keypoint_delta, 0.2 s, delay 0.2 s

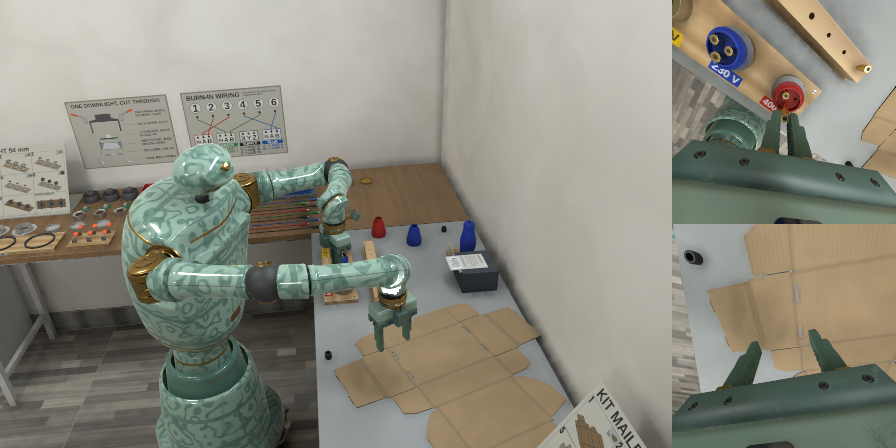R 83 935 1045, 0 100 0, 88 0 48, 66. L -57 932 1391, -1 100 0, 48 0 -87, 11. Base. Camera 1045, -3 49 87, 100 6 0

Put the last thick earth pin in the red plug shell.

R500500500 L500530500494499510504499491 B500500500
